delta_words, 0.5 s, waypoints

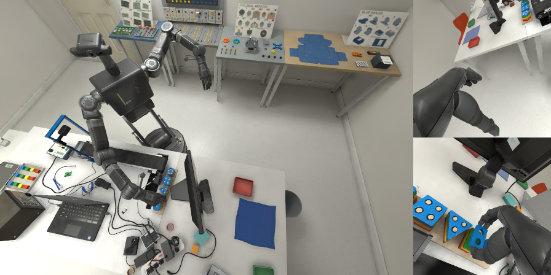R -348 1079 134, 0 100 0, 97 0 -25, 47, tips 15 16 124, 24 78 125, 7 79 125, -10 43 56, -22 42 51. L -56 862 926, 0 100 -1, -31 1 95, 96, tips 15 12 123, 21 -106 124, 4 -106 125, -13 -107 122, -28 -104 102. Base. Camera 1163, -3 88 47, 100 3 0

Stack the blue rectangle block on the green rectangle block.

R down 9 tipaway 0 close 15t501517498i499491499m500493499r500500500l500500500 L right 0 B500500500
